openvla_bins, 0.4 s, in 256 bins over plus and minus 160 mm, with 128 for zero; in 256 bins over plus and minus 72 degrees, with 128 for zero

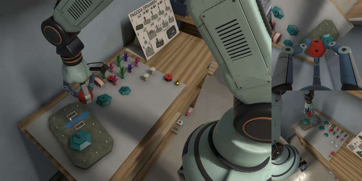R -182 12 657, 3 69 72, -51 64 -58, 43, tips 0 -30 146, 26 14 146, -25 14 147. Base. Camera 1516, 0 -66 -75

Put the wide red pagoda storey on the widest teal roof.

98 164 88 127 116 113 50 128 128 128 128 128 128 128 128 128 128 128 128
